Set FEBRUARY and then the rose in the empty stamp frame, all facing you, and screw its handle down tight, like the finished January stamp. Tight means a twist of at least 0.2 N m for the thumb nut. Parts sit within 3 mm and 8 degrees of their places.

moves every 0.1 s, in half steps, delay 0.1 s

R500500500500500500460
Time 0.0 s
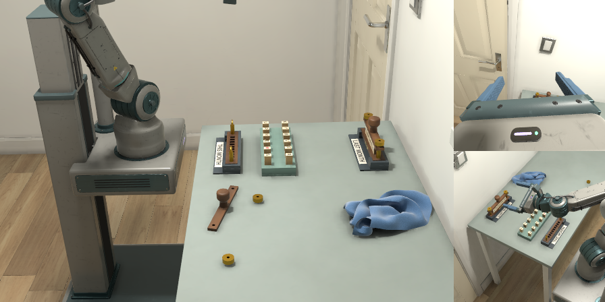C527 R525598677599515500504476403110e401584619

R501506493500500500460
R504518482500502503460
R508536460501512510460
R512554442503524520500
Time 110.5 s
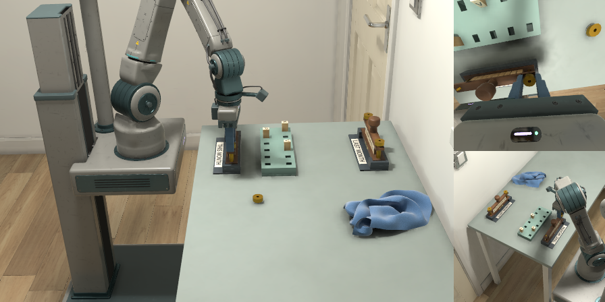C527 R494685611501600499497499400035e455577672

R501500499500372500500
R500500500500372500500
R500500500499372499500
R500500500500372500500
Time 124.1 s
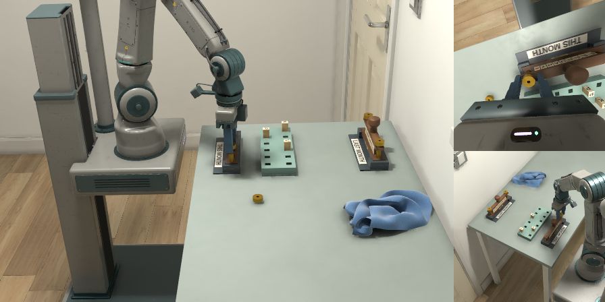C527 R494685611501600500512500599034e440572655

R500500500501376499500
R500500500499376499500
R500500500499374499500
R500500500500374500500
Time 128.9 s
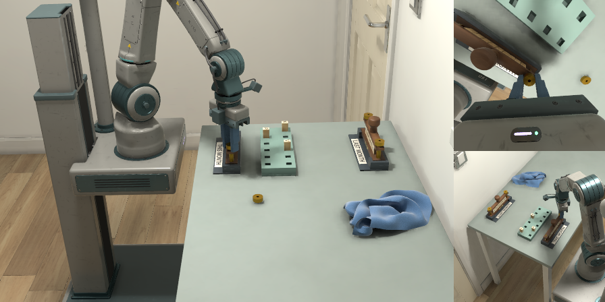C527 R494685610501600499561499421023e445573661

R501502504500516500500
R501502504501516499500
R500500500500498500500
hold
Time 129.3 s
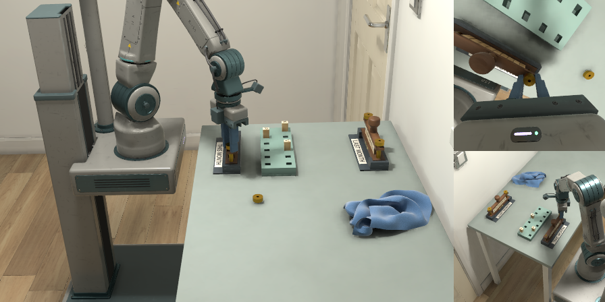C527 R494685610501600499553499415024e445573662

hold
hold
hold
R500500500500512500500
R500500500500524500500
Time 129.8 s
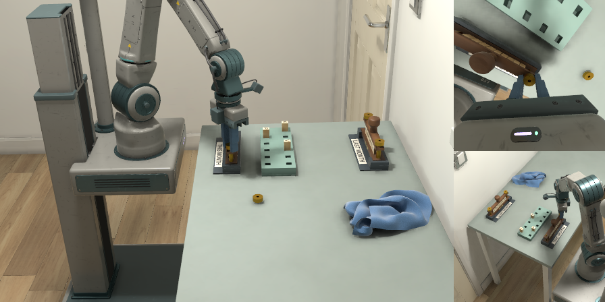C527 R494685610501600499555499417023e445573661

R500500500500520500500
hold
R500500500500504500500
hold
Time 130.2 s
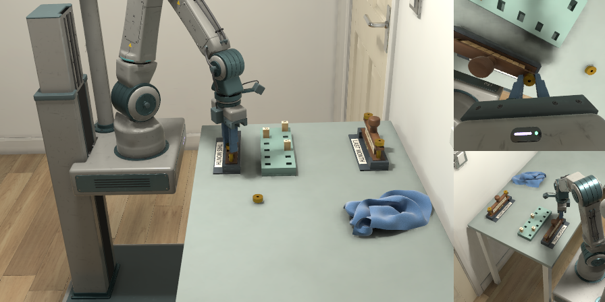C527 R494685610501600499547499412024e446573662

hold
hold
R500500500500510500500
R500500500500516500500
R500500500500514500500
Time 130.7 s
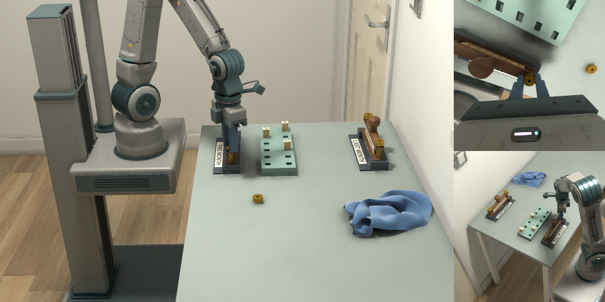C527 R494685610501600499543499410024e446573662

R500500500500508500500
hold
hold
R500500500500502500522
hold
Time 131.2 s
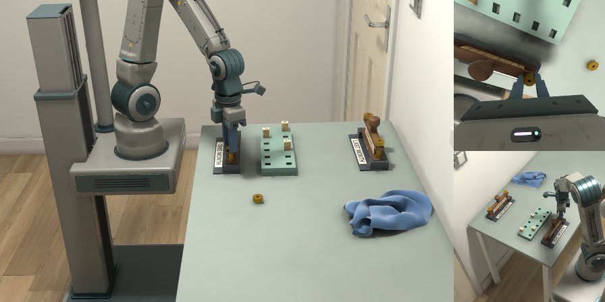C527 R494685610501600499540499408024e446574663

hold
hold
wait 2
R501486499
R501470496500498500500
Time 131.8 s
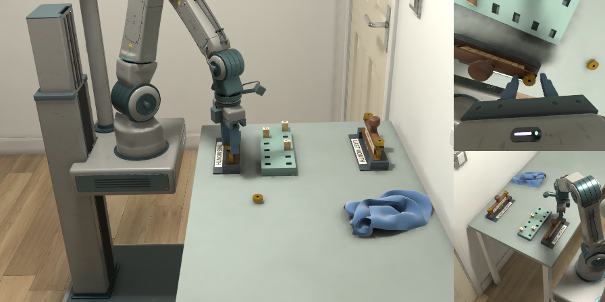C527 R494685610501600499539499408046e446574663

R504460487500490500500
R508460480500478500500
R514472469500462500500
R517486460500450500500
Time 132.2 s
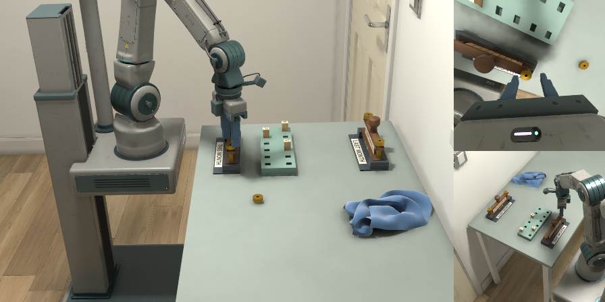C527 R495678608501600499545499411046e440572659

R522504449500442500500
R527520439501436499500
R529532428501432499500
R534538418500424500500
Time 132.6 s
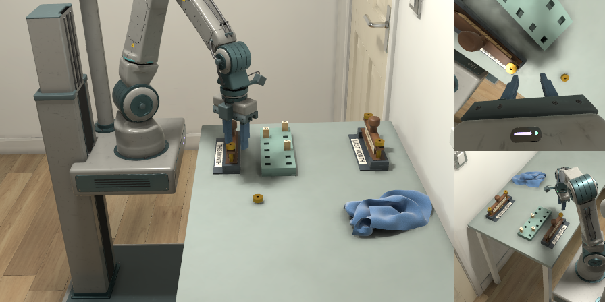C527 R499678598501600499576499435046e453575660

R538540411500420500500
R538542408500418500500
R536540415500424497500
R528534432500442497500
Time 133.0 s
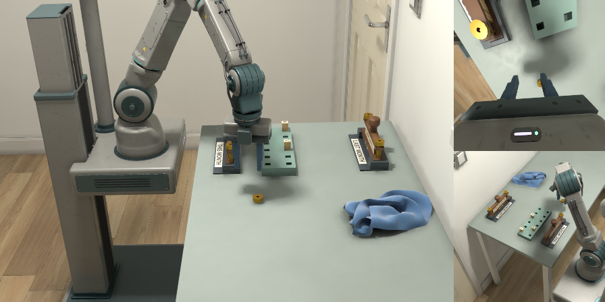C527 R506686581500600500599500483046e472583649

R518530453499462499500
R511528474499482499500
R506524489499494499500
R501514496
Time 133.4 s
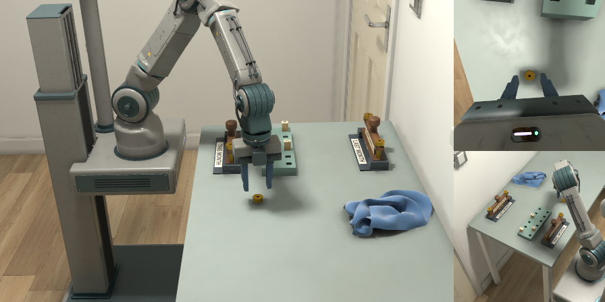C527 R510693570501600500599499513046e478589639

hold
hold
hold
hold
R499508499
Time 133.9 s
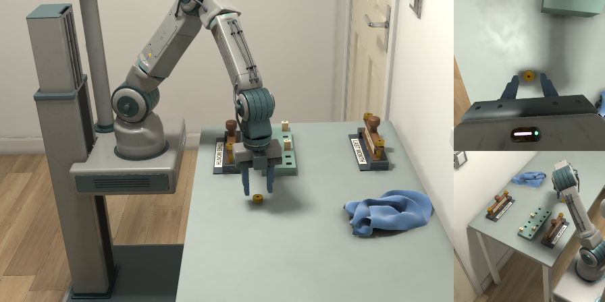C527 R510695570501600500599499513046e479590638

R497516500
R497524500
R497524500
R499518499
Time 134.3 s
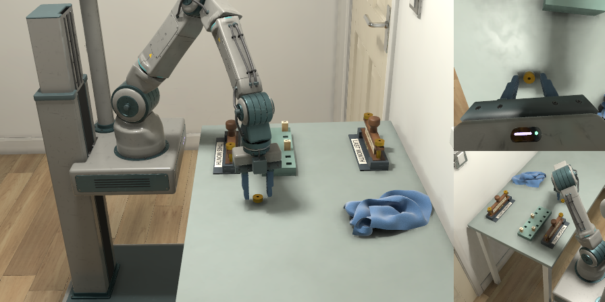C527 R510698570501600500599499513046e480591638

R500510500
hold
hold
R500500500500498500460
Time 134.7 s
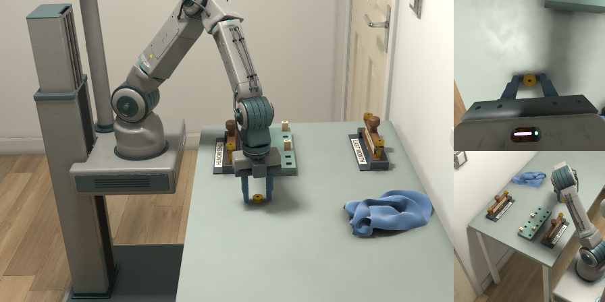C527 R510700570501600500599499513046e481592637

R500500500500498500460
R500500500500500500460
R500500500500500500490
R500500500500500500490
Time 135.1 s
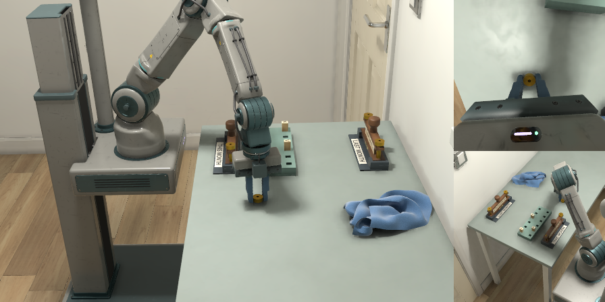C527 R510700570501600500599499514025e481592637

R500500500500500500490
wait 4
R499484501
R499464504500498500500
R497440514500480500500
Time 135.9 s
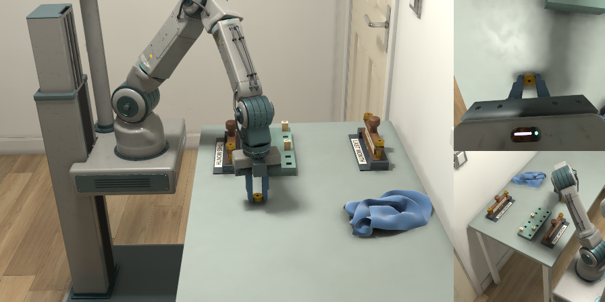C527 R509698570501600500599499514025e481592637

R494426525500460500500
R492430540500434500500
R489444548500416500500
R488460555501406501500
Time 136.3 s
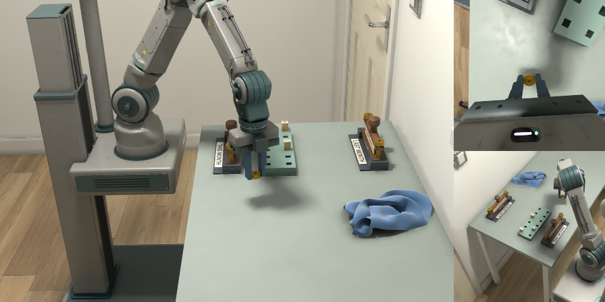C527 R508685576501600500589499546025e471584642

R486468562501406501500
R485474572500406500500
R483478576500404500500
R482478578500404500500
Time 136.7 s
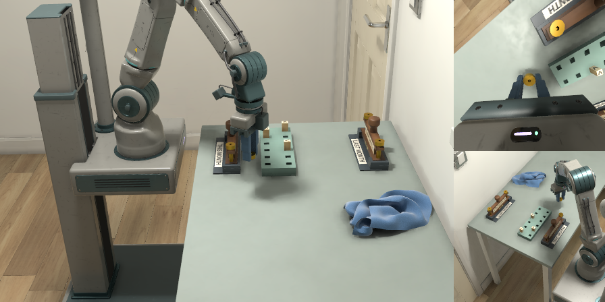C527 R506679589500600500542500591025e458578647

R482480575501404501500
R482480575501406501500
R483480576500406500500
R483478576500406500500
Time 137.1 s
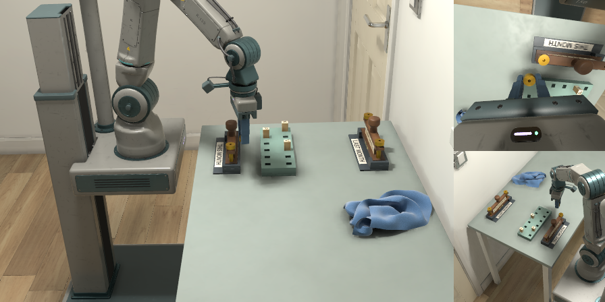C527 R502675605499600500476500597025e444573651

R483478576500404500500
R483480576501404501500
R482480578503406500500
R483478576503406500500
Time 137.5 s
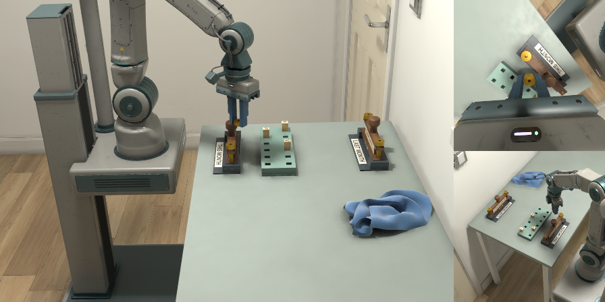C527 R499671620499600499421500561025e431572655

R483478576500404500500
R483480576500404500500e446502495
R483484574500406500500e450504488
R483492568503406500500
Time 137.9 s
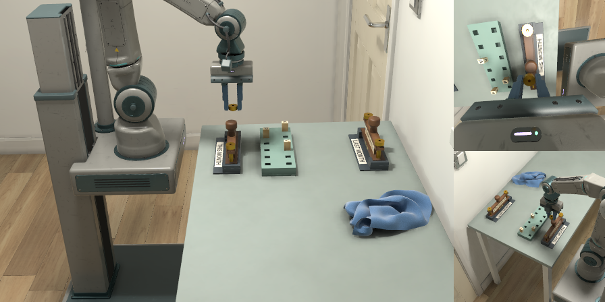C527 R496666636500600499400500498025e420572656

R488500561503406500500
R489510554503406500500
R492522545500406500500
R492544537500414500500
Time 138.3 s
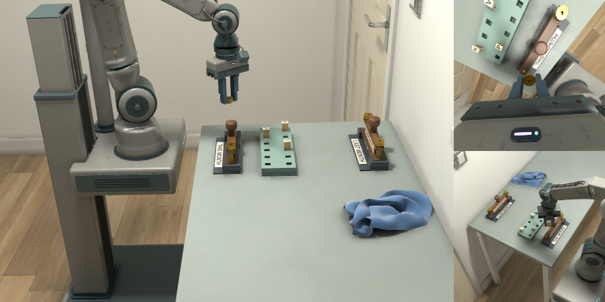C527 R494667648501600500422500437025e414572653

R493560527501428499500
R496558516503456500500
R499544507
R499524501500496500500
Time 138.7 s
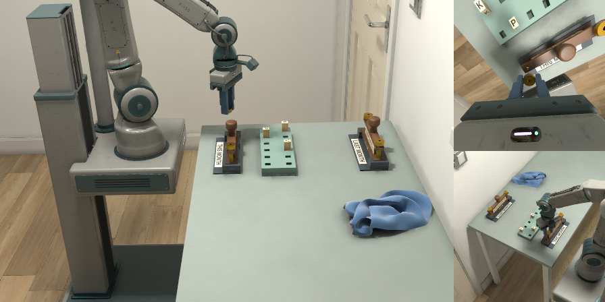C527 R493678653501600500455501411025e418572653

hold
hold
hold
hold
R500500500
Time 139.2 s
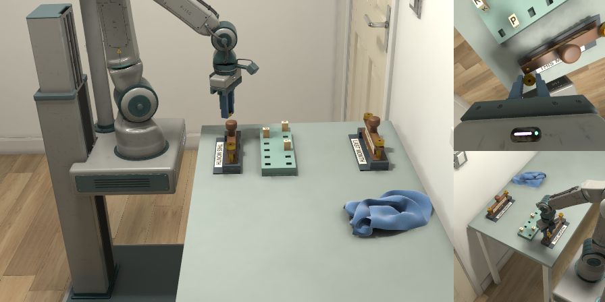C527 R493680653501600500456500410025e420572653

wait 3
R503500500
R506502500
R507504499
R508504497
R508504497
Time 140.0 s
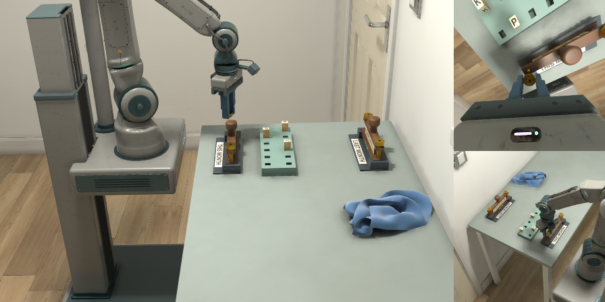C527 R494681653501600500456500410025e421572654

R508504497
R508504497
R508504497
R507506499
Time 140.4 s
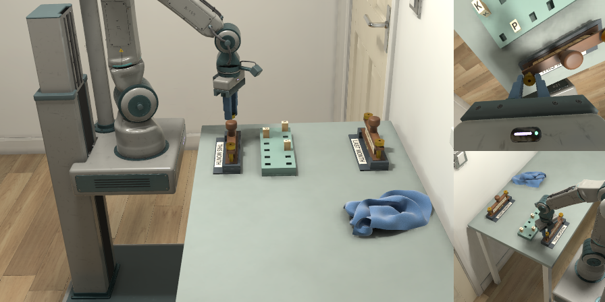C527 R495681652501600500456500410025e423571654

R504508499
R501510499
R499512499
R500512500
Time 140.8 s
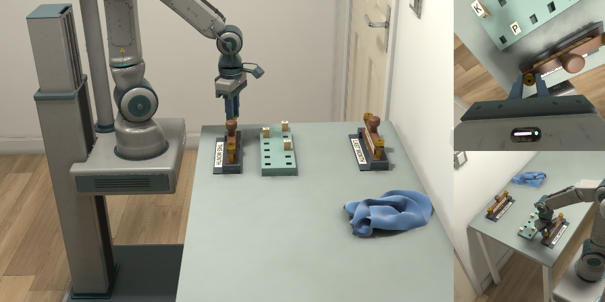C527 R496683652501600500456500410025e425571655

R500500500
hold
hold
hold
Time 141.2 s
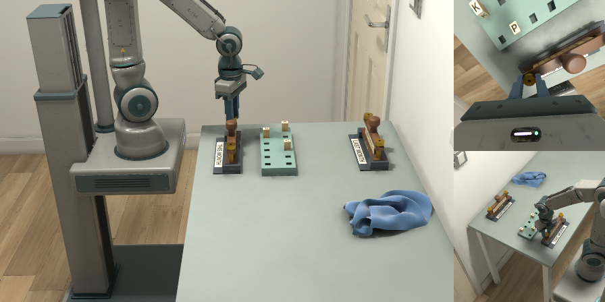C527 R496683652501600500456500410025e426571655

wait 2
R501500501500508500500
R501500501500550500500
R501500501500596500500
R501500501500624500500
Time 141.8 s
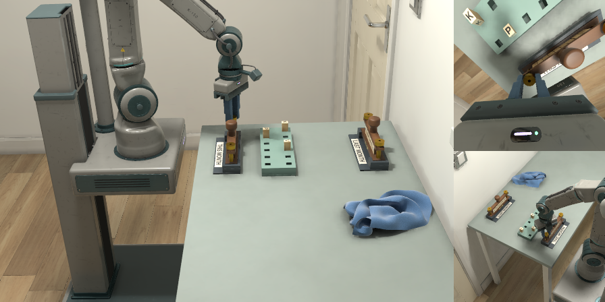C527 R496683652501600500438500422025e426571655

R501500501500630500500
R501500501500630500500
R501500501501630499500
R501500501501630499500
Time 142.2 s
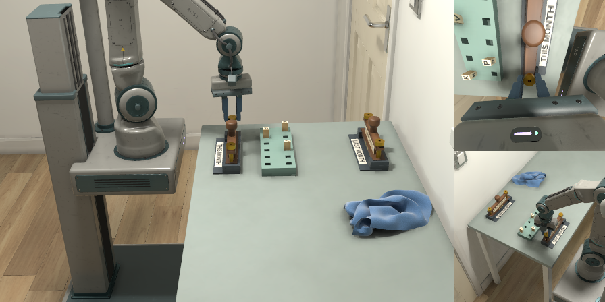C527 R496684652500600500400500499025e426571656

R503500500500630500500
R503500500500630500500
R503500500499630499500
R503500500499630499500
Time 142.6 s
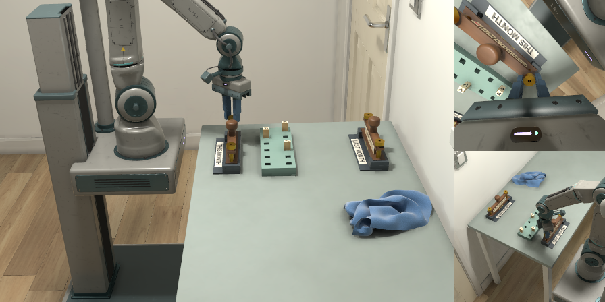C527 R496683652500600500437500578025e427571657

R503500500499630499500
R503500500499630499500
R503500500500624497500
R503500500501598499500
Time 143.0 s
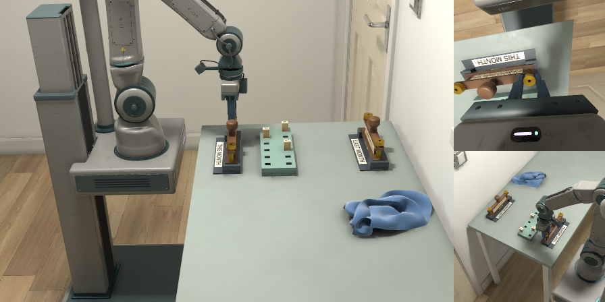C527 R496683652500600500521500598025e426571658

R503500500501566499500
R501500499501548499500
R501500499501544499500
R501500499501544499500
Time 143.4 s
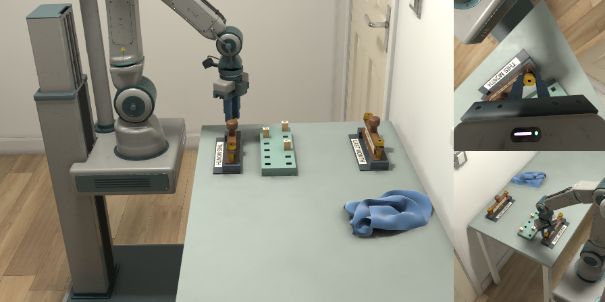C527 R496684652500600500563500578025e426571658

R503500500500544500500
R503500500500544500500
R501500499500544500500
R501500499500542497500
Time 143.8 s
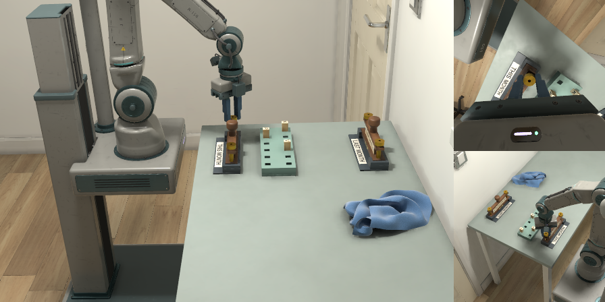C527 R496684652500600500583500555025e427571658

R501500499500542497500
R501500499501542499500
R501500499500550500500
R501500499500578500500
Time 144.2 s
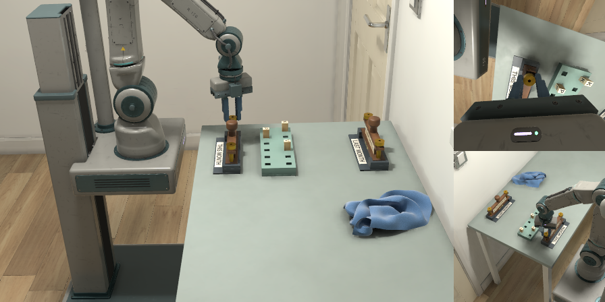C527 R496684652500600500596499529025e426571658

R501500499499608499500
R501500499499624499500
R501500499500628500500
R500500500500628500500
